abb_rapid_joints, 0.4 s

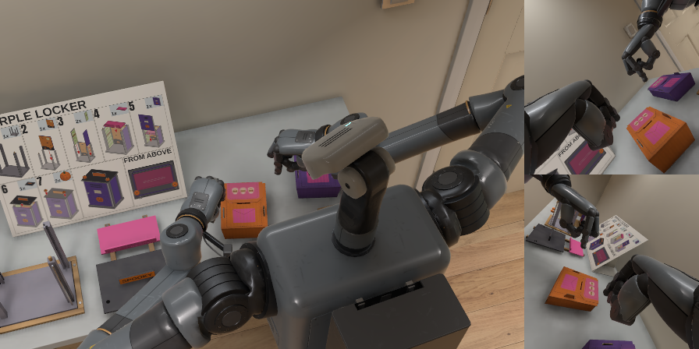R joints 64 77 -98 133 1 -17 77, 445 -34 147, 13 27 -95, 58 76 29, 0, tips 23 44 81, 24 48 124, 6 44 75, -13 40 67. L joints -16 73 -34 139 -30 -20 77, 415 123 151, 43 -29 -85, -71 48 -52, 0, tips 23 -44 81, 24 -48 124, 6 -44 75, -13 -41 67. Torso joints 681. Camera -444 333 1526, 53 -19 -83, -35 -94 0
T_ROB_R: MoveAbsJ [64.3,77.4,-98.0,132.5,1.1,-16.9,77.1], vmax, fine, tool0;
T_ROB_R: g_MoveTo 0.0;
T_ROB_R: Set_thumb [23.2,43.7,80.6];
T_ROB_R: Set_index [23.5,47.6,123.9];
T_ROB_R: Set_middle [5.6,43.8,75.4];
T_ROB_R: Set_ring [-13.1,40.2,66.5];
T_ROB_L: MoveAbsJ [-16.4,72.7,-33.6,138.7,-30.4,-19.9,77.3], vmax, fine, tool0;
T_ROB_L: g_MoveTo 0.0;
T_ROB_L: Set_thumb [23.3,-44.1,80.6];
T_ROB_L: Set_index [23.5,-47.9,124.1];
T_ROB_L: Set_middle [5.6,-43.8,74.8];
T_ROB_L: Set_ring [-13.1,-40.6,66.7];
Set_torso [681.1];

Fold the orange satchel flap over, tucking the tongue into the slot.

Stop;
